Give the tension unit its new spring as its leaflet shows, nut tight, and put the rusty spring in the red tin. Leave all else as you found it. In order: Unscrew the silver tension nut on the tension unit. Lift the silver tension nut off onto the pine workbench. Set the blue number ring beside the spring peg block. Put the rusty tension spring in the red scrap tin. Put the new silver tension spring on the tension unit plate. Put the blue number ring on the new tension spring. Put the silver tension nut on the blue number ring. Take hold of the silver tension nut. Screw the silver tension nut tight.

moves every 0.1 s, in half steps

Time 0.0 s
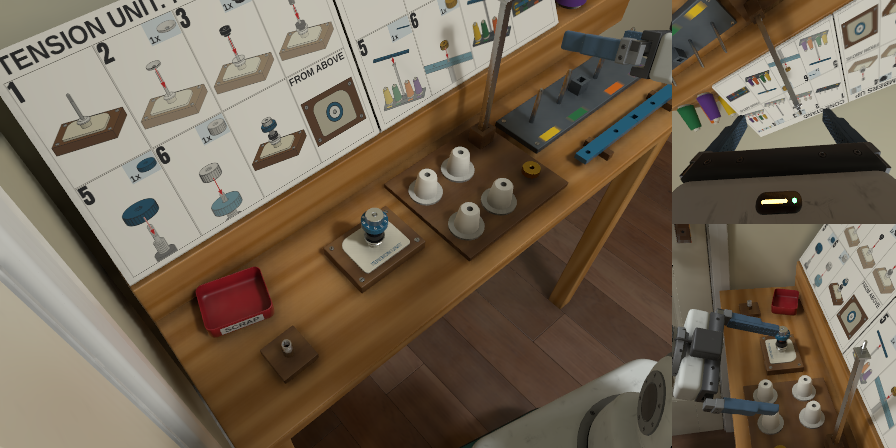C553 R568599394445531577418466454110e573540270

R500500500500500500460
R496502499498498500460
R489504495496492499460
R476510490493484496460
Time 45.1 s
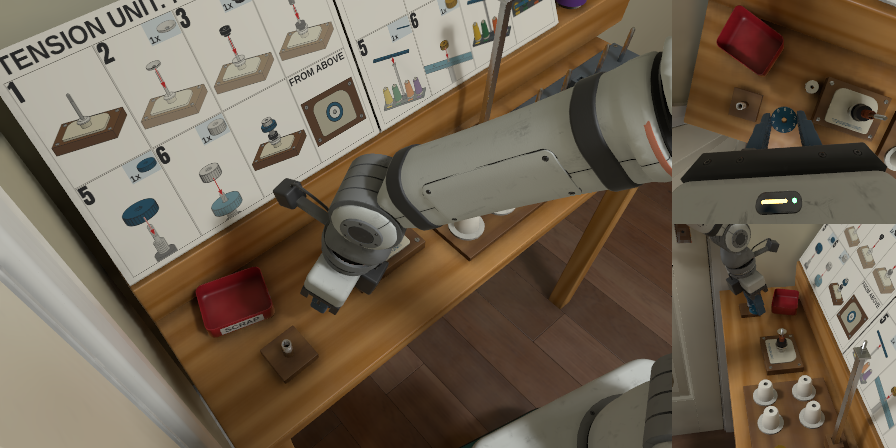C553 R483651336474595514546500589036e567539297

R501582496498490500500
R502564499500492500500
R500542498
R502526500
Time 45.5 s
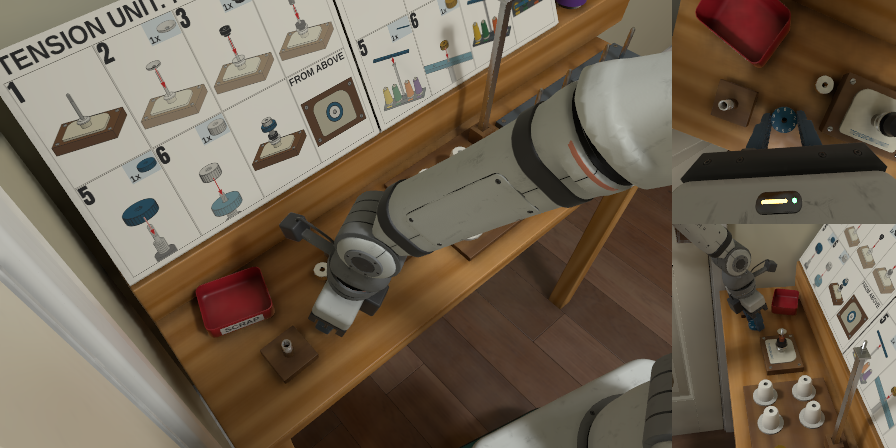C553 R483663335473595513542500591036e558541301

R500516500500498500500
hold
hold
hold
R500502500500500500510
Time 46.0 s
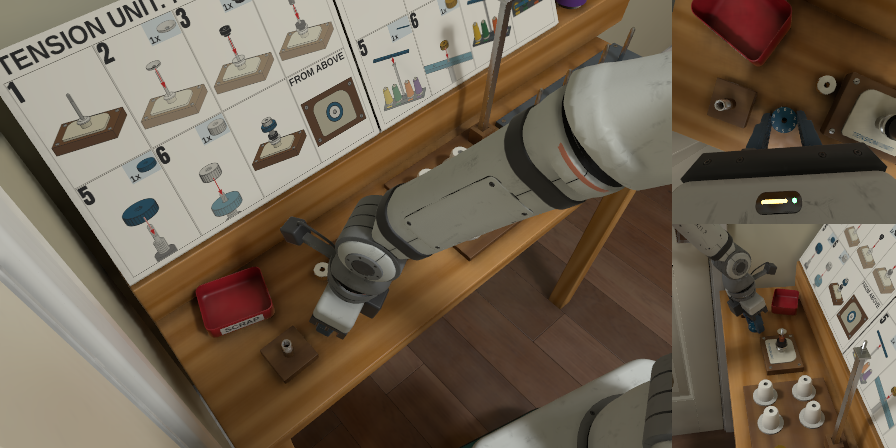C553 R483664335473595512541500591036e557541302

hold
hold
hold
R500494500
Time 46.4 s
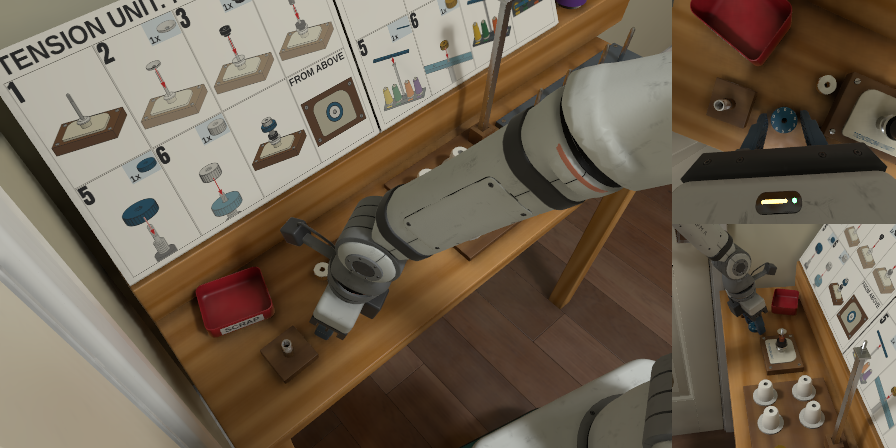C553 R483665335473595512541500591046e557541302

R500482500500502500500
R500462502500504500500
R500436502500508500500
R501416504500510500500
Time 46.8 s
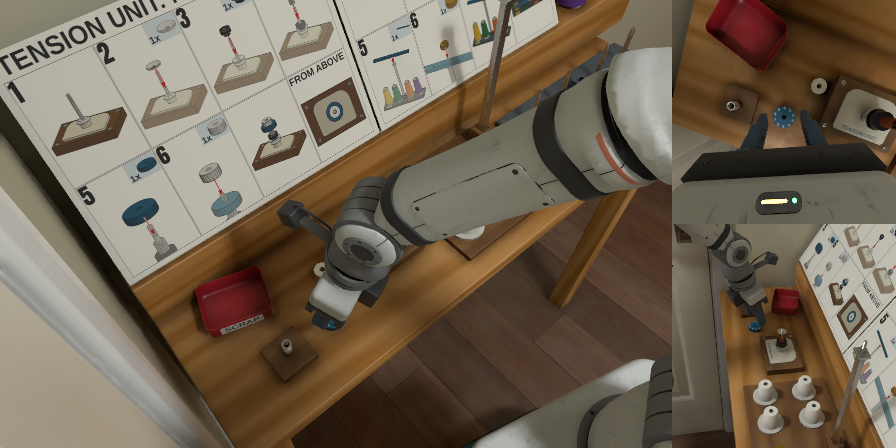C553 R483655336473595513545500589046e562540300

R506406510500514500500
R514412526500516500500
R530432553500518500500
R543458575500518500500
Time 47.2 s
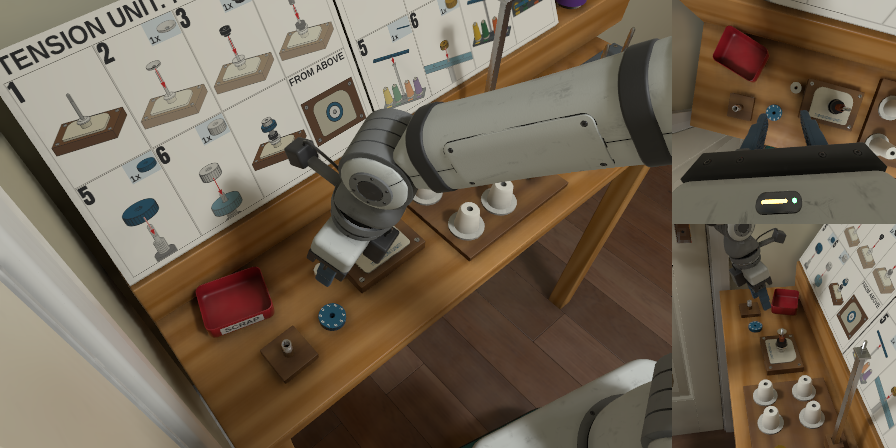C553 R488639343475595516555500584046e573538295

R550482587500516500500
R550500587500514498500
R546520580500516498500
R536536563502514500500
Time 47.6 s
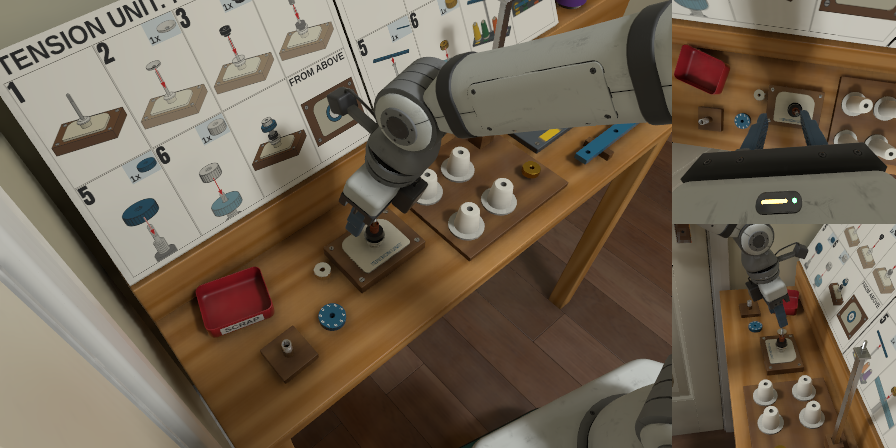C553 R496639359477596518563500578046e573538297

R520550534502510500500
R507554512
R500548502
R500532500
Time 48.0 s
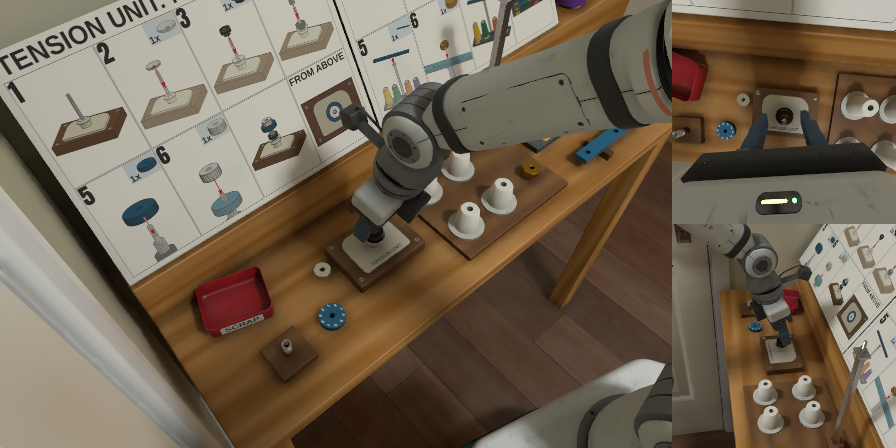C553 R499650363477595520566500575046e568539302

R500516498
hold
R500500500
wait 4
R500500500500500500463
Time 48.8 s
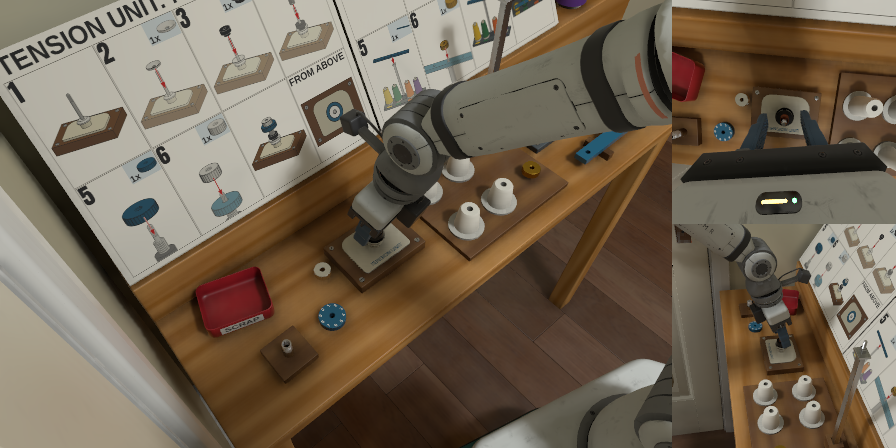C553 R499651363477595520566500575046e567539303

R500500502
hold
hold
hold
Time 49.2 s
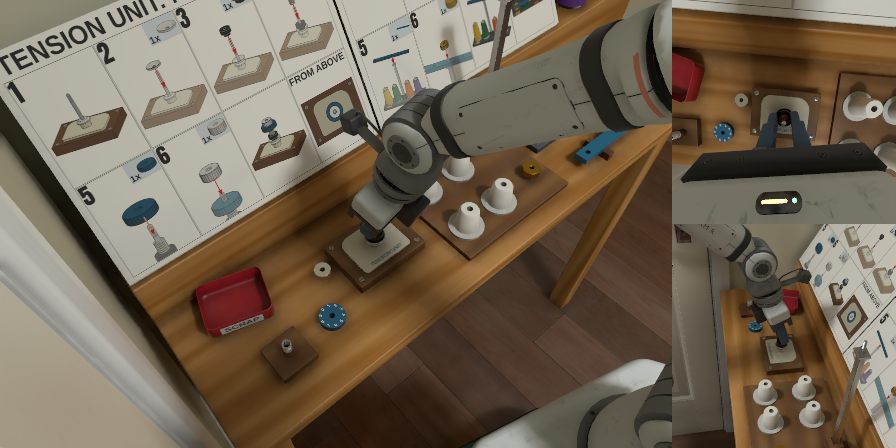C553 R499651363477595520566500575014e567539303

hold
hold
R500496500
R500484500500500500497
R500468500500500500497
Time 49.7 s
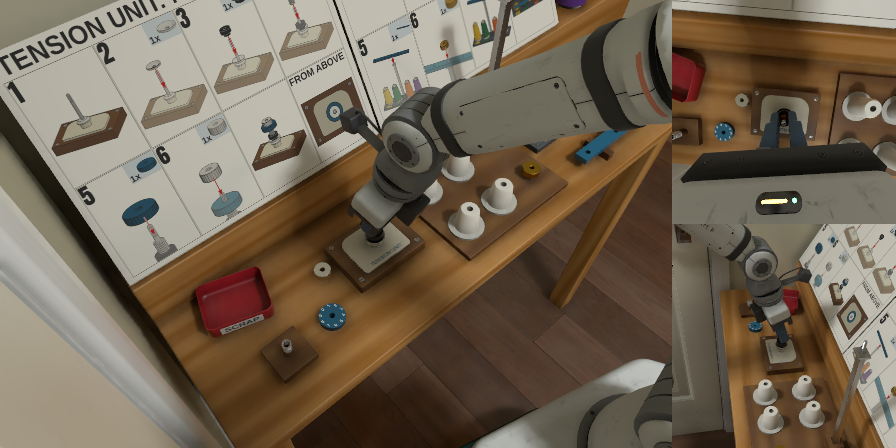C553 R499649363477595520566500575012e568539302

R500454500500500500497
R496446499500500500497
R478448490500494500497
R453454482500490500497
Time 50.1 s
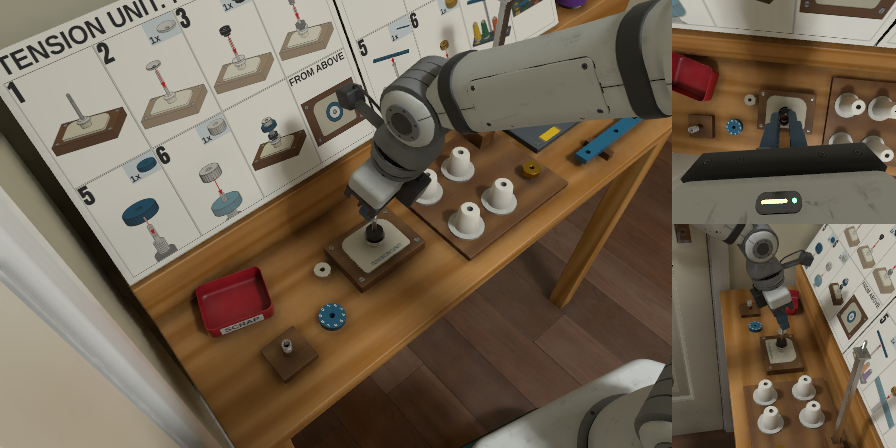C553 R497639363477595520565500576012e572538299

R425472471500486500497
R403490461501484502497
R391500456501484502497
R391502456500484502497
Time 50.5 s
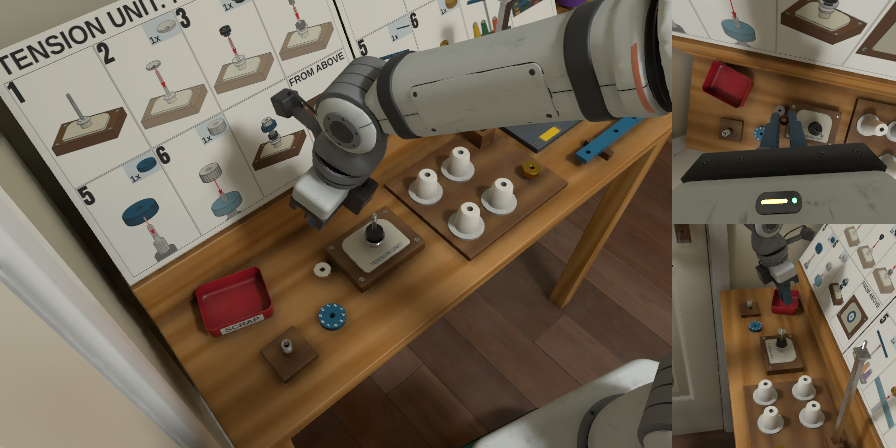C553 R479636355475595518557499582012e564539301

R391502456500484502497
R393506457500484502497
R398520456501484502497
R406538462501482502497
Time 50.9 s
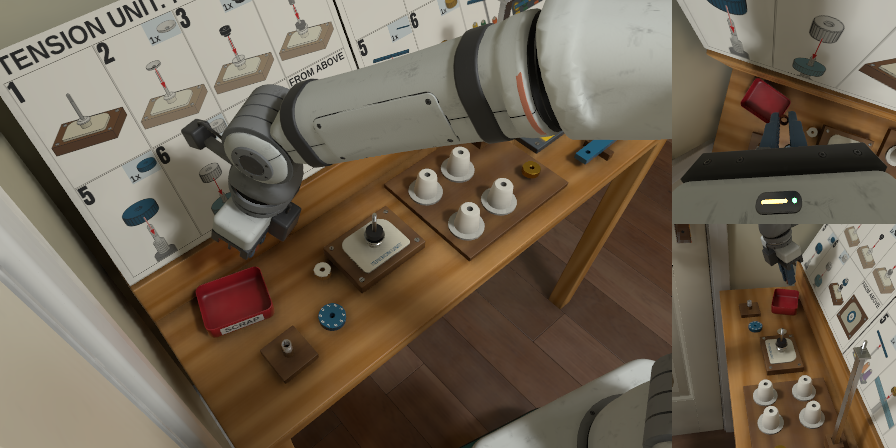C553 R457637346472595515547500588012e550543304

R429560472501482504497
R455574482499484504497
R480566491500488502497
R493548496500492502497
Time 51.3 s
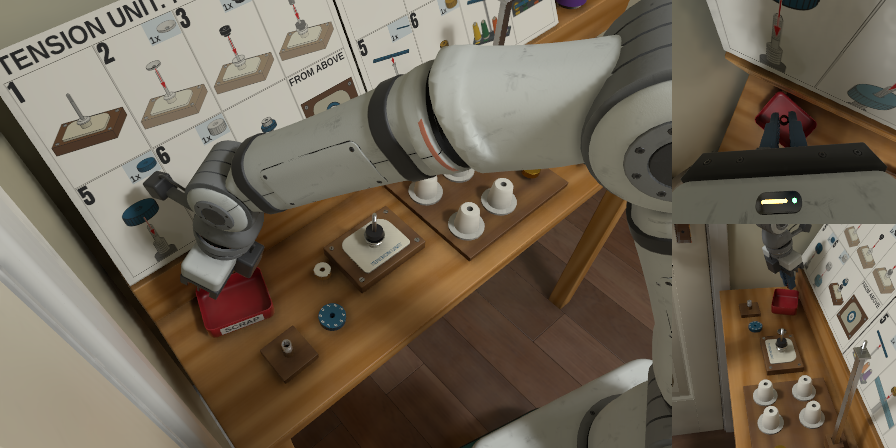C553 R446650341470595512537500593012e539548307

R500524498500494502497
R502508500500498500497
R500500500500500500497
R500500500500500500497
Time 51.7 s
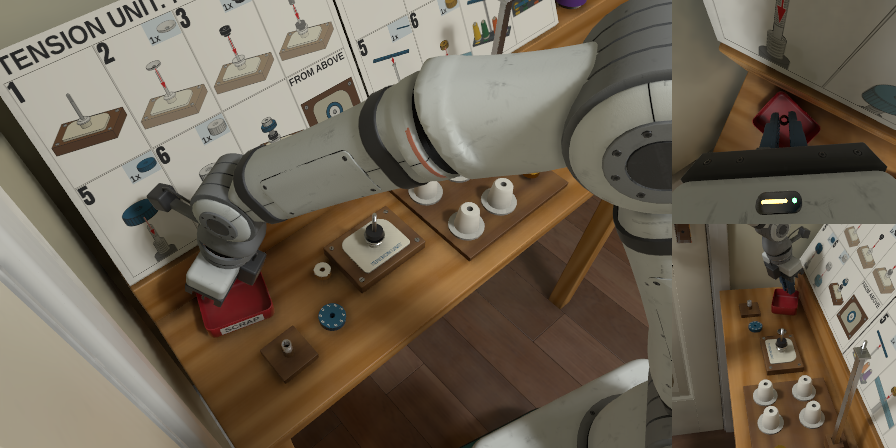C553 R446654341469594511535500594012e537549308

R500500500500500500497
R500500500500500500497
R500500500500500500497
R502500500500500500497
R502500500500500500497
R500500498500500500497
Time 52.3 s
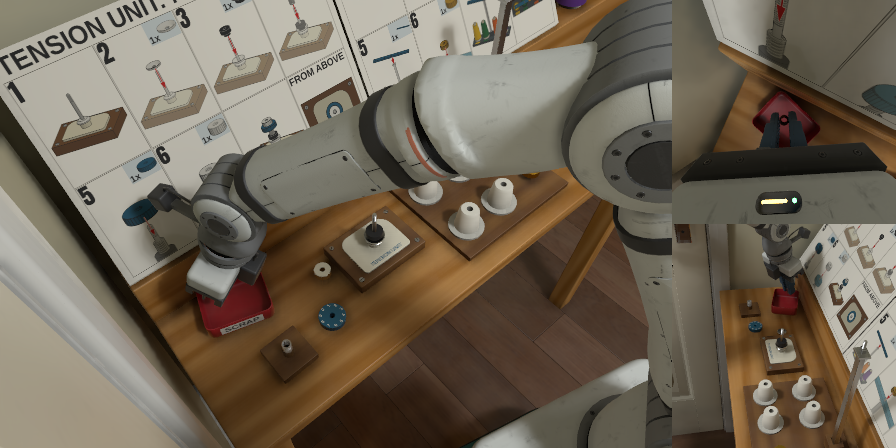C553 R446654341469594511535500594012e537549308

R502506499500500500497
R506520500500500500497
R509534498500502500497
R511540499500502500497
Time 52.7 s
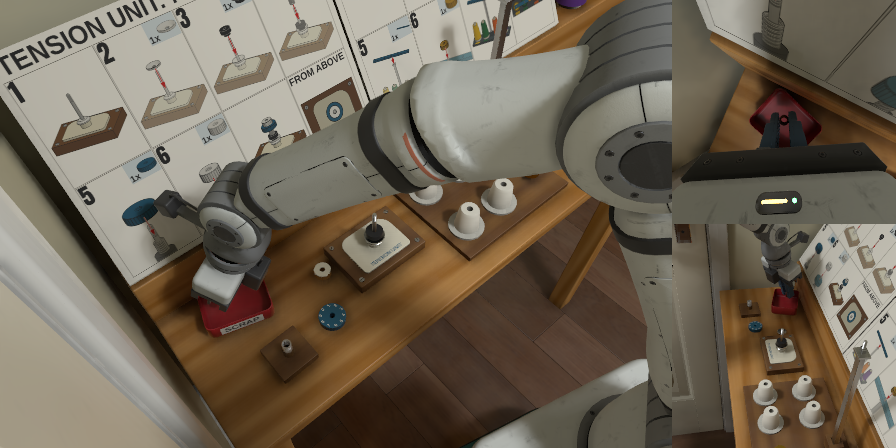C553 R447656341469594511535500594012e536549308

R509534498500500500497
R504524499500500500497
R500514500
R500506500500500500497
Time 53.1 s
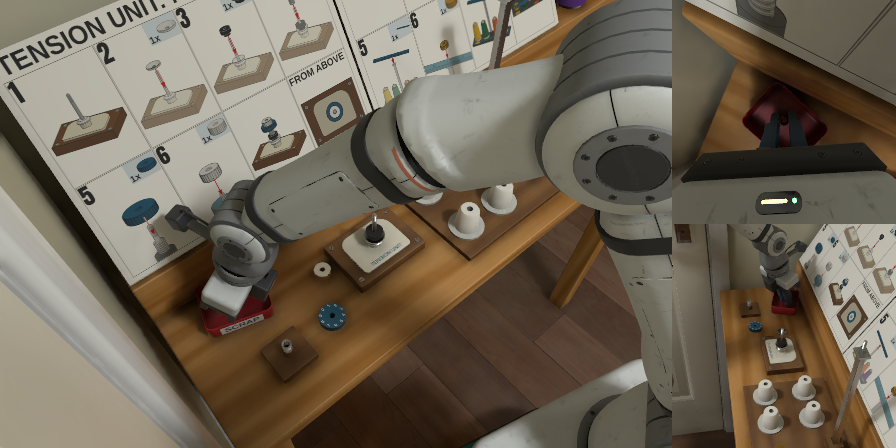C553 R448663341469594512535500593012e534550309

hold
hold
R502504500500500500516
hold
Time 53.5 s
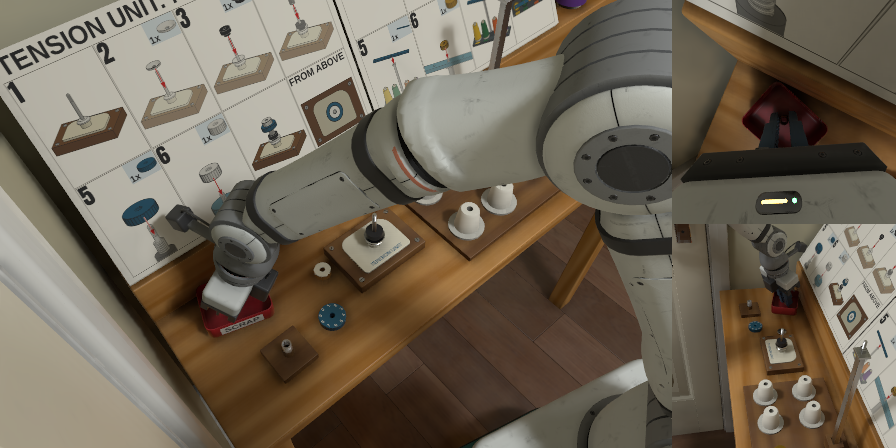C553 R448663341469594512535500594014e534550309

hold
hold
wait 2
R500492500
R498478500
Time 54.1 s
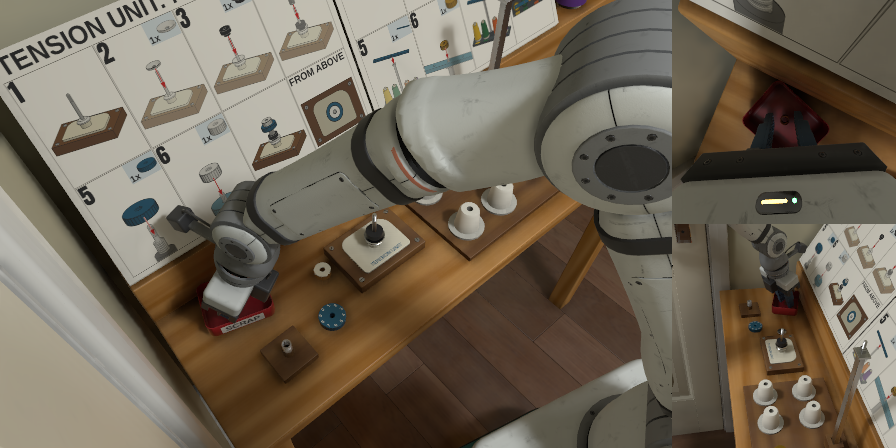C553 R448663341469594512535500594028e535550309

R500458498500498500500
R505436495
R521428483500496498500
R542438463500494498500
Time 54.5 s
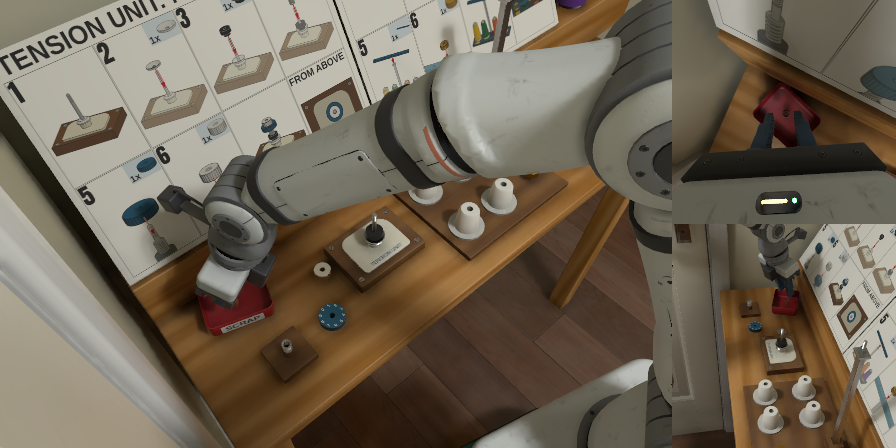C553 R450651340469594511534500594028e541547306

R561460445499492498500
R574482436499494498500
R574500436499494498500
R569512441499494498500
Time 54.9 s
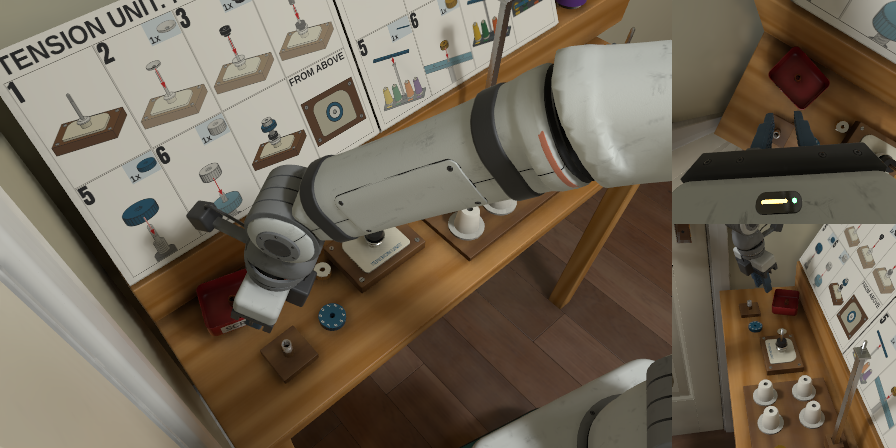C553 R464647327470595509529500596028e556541299

R550522457499494498500
R529528474
R511524490
hold
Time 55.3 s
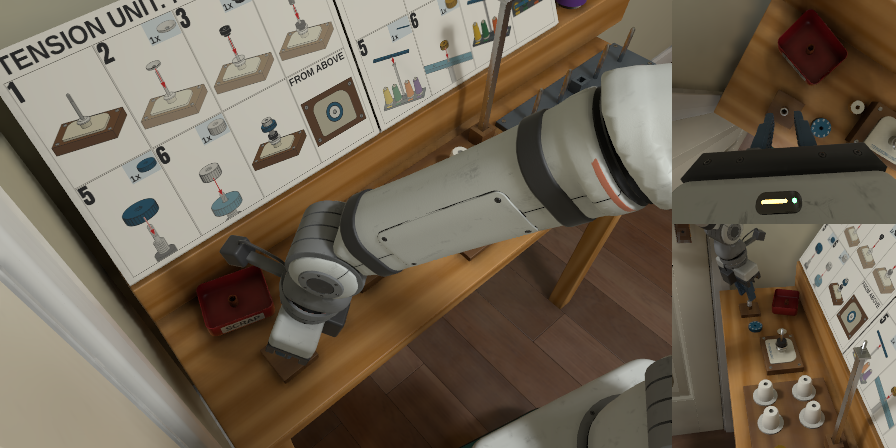C553 R471652321470595508527500596028e560540297

hold
hold
R500500500
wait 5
R500502500
hold
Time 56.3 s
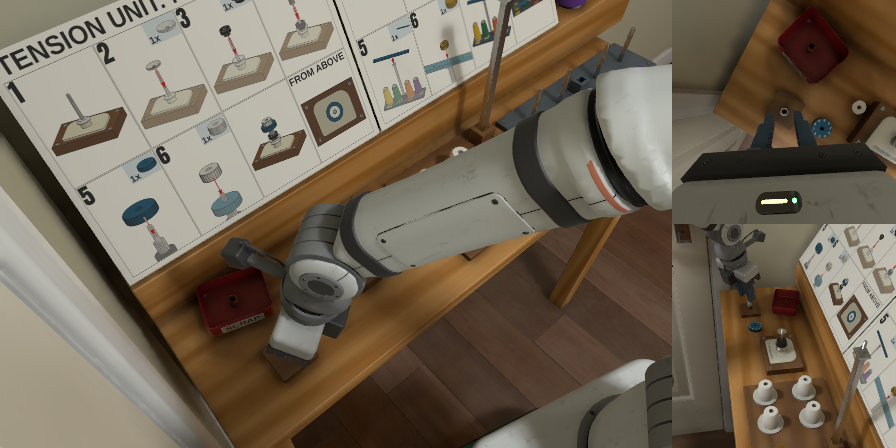C553 R471652321470595508527500596028e559540297

hold
hold
R493512502
R489524503
R489532503
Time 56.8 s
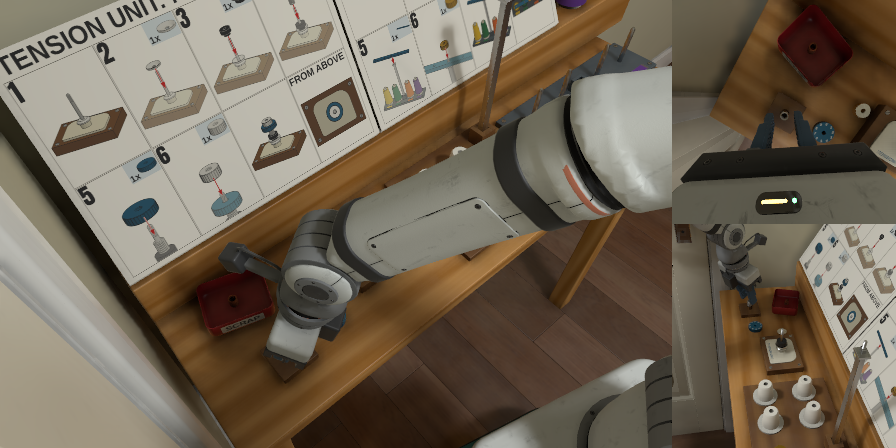C553 R470655322470595508527500596028e557541298

R493530502
R498520501
hold
hold
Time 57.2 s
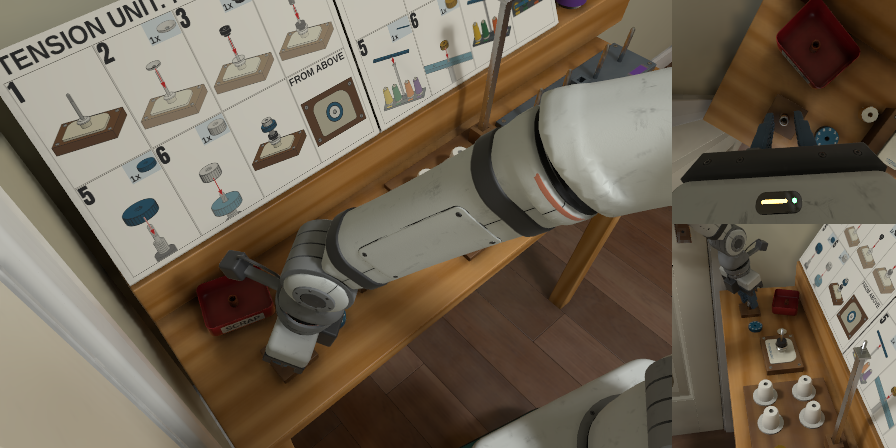C553 R469659322470595508527500596028e553542299

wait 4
R500498500500500500481
hold
hold
hold
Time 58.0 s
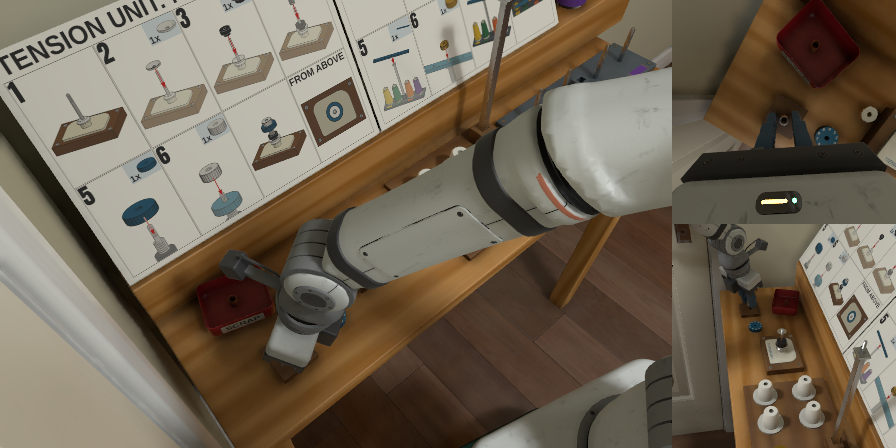C553 R469659322470595508527500596021e553542299

hold
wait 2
R500498500500500500496
R500486500
R500468500500502500500
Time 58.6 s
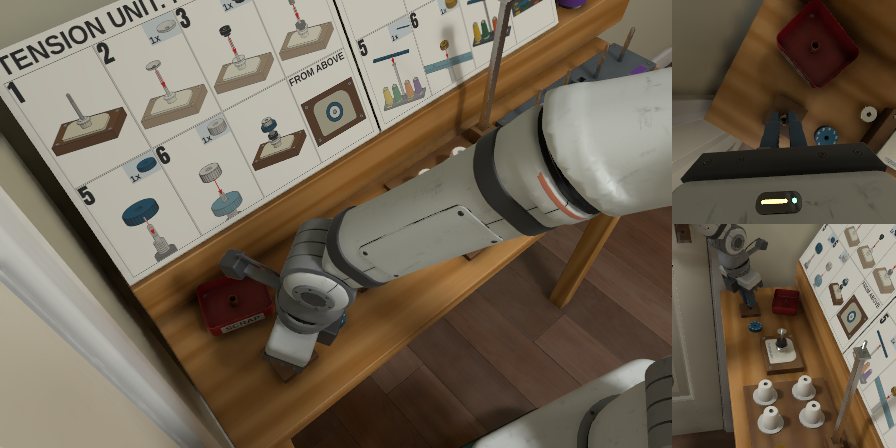C553 R469658322470595508527500596012e554541299

R500442502500508500500
R502420507500514500500
R515410522500518500500
R530416543500522498500
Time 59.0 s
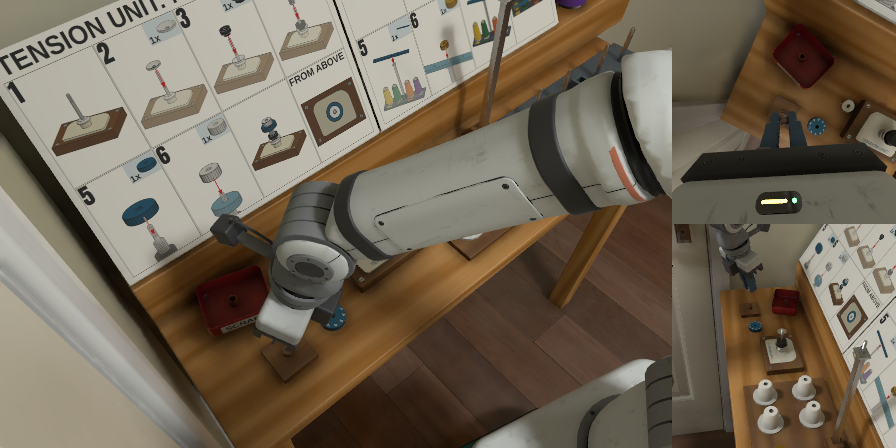C553 R470643324471595511535500594012e563539296

R546440563500524498500
R555466578500522500500
R563486586500520500500
R564496588500518498500
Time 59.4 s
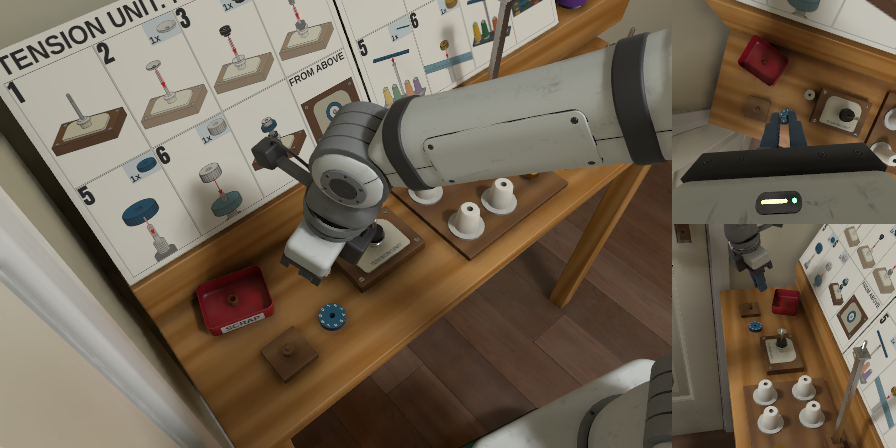C553 R481634339473595514549501587012e572538295

R564500588502518499500
R564502588502518499500
R561508584500520498500
R554518573500518498500
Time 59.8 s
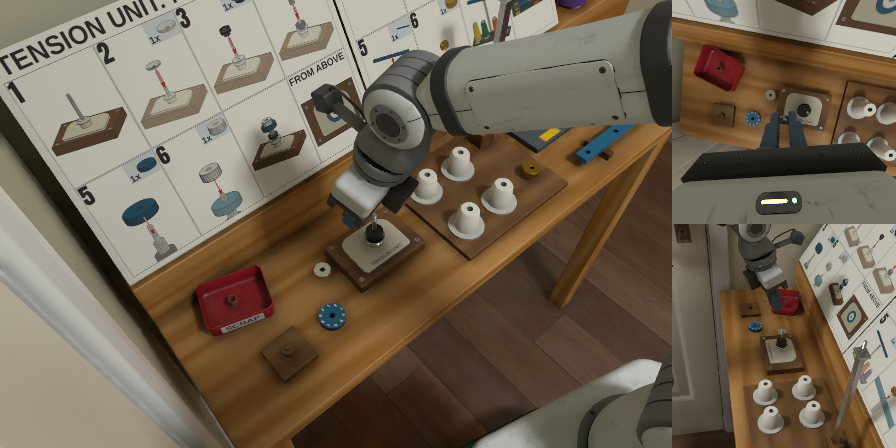C553 R494634357476595518560500580012e574538296

R535528548500514498500
R517530523502510500500
R505520505
hold
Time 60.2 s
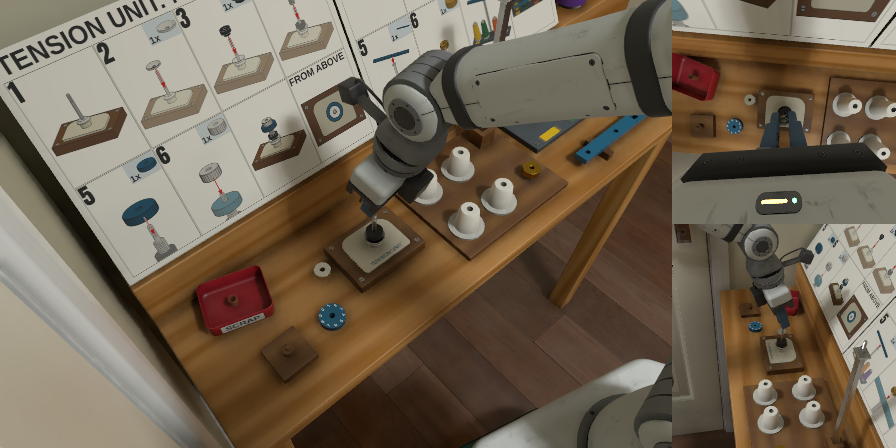C553 R499639363477595520566500575012e573538298

R500502500
hold
hold
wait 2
R500502500
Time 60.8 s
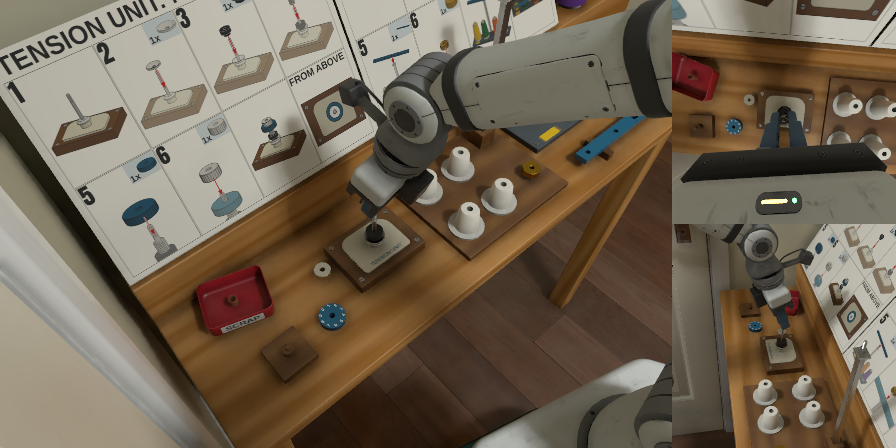C553 R499640363477595520566500575012e572538298

R500506498
R500510498
R500510500
R500510500
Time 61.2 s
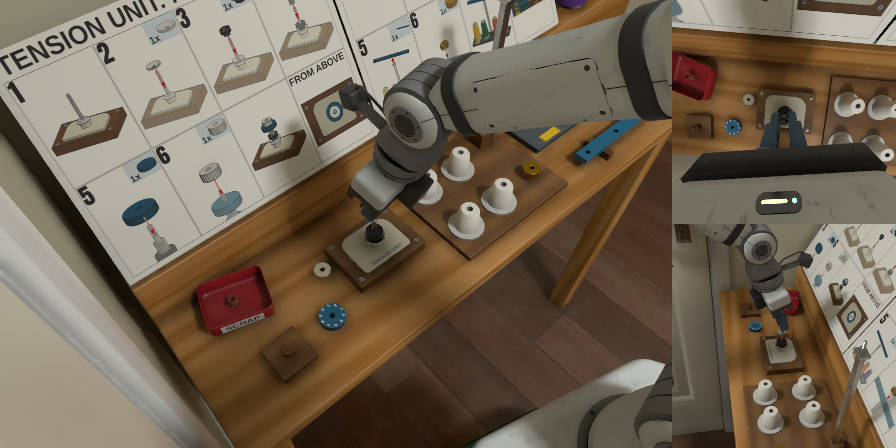C553 R499641363477595520566500575012e572538299

R500510500
R500510500
R500510500
R500512500
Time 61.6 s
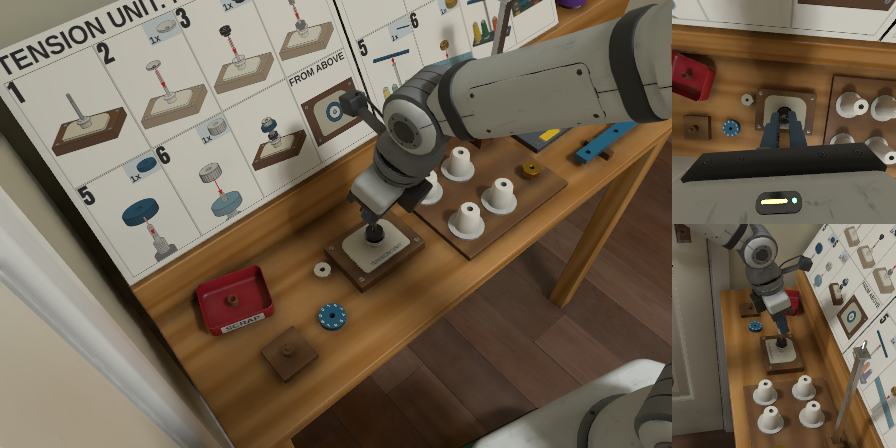C553 R499644363477595520566500575012e571538300

R500512500
R500510500
R500510500
R500510500
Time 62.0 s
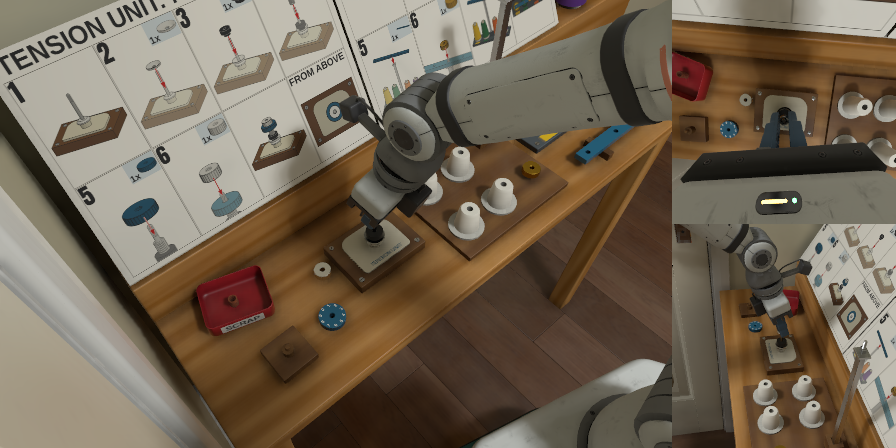C553 R499646363477595520566500575012e570538301

R500512500
R500510498
R500510500
R500510500
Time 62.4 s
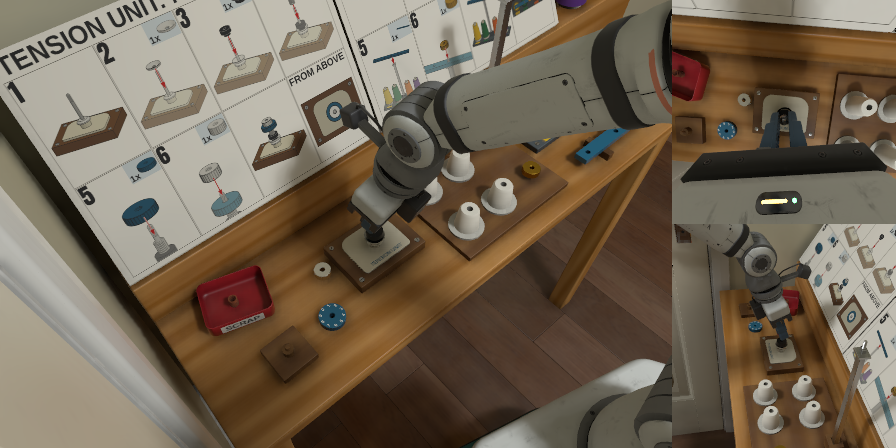C553 R499648363477595520566500575012e569539302

R500510500
R500510498
R502512500
R502510500
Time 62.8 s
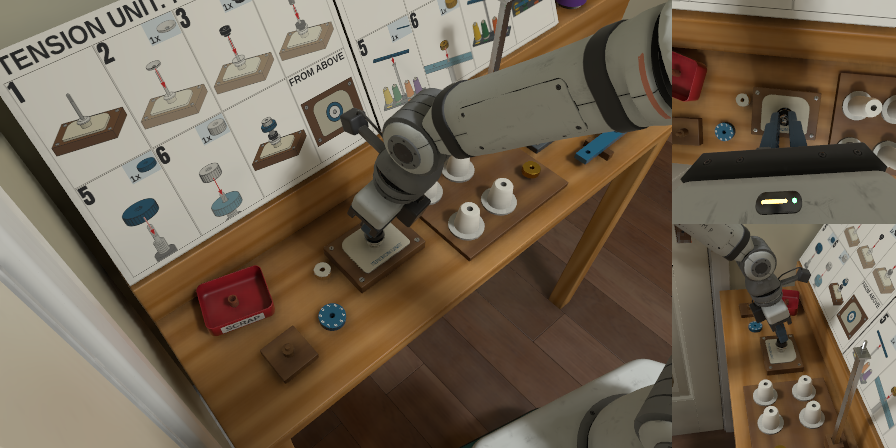C553 R499651363477595520566500575012e568539303

R500504500
hold
hold
R500500500498500500537
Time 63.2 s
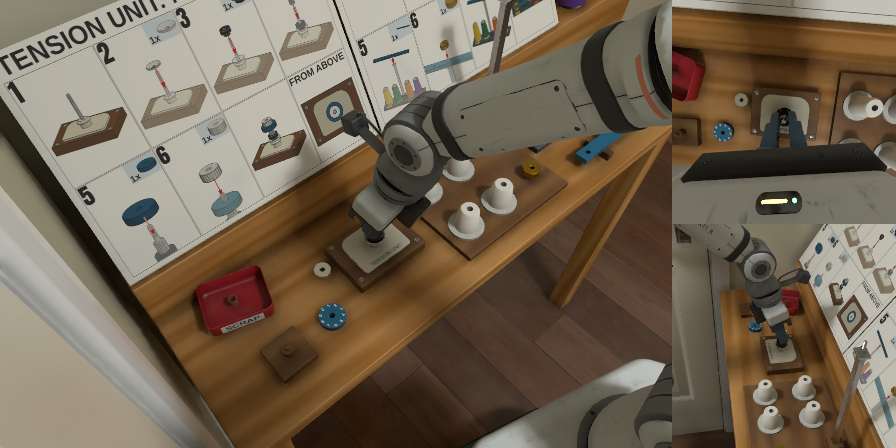C553 R499651363477595520566500575012e568539303

hold
R500500500500500500500
R500500500
hold
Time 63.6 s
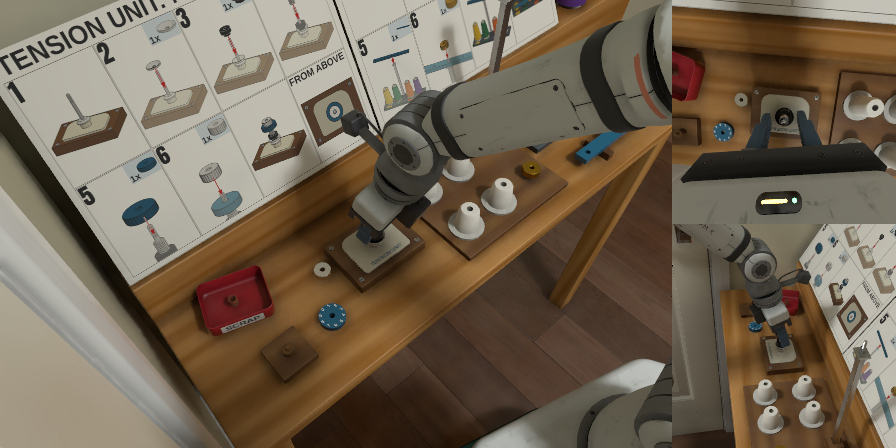C553 R499651363477595520566500575041e567539303

hold
R500498500
R500484500
R498466500
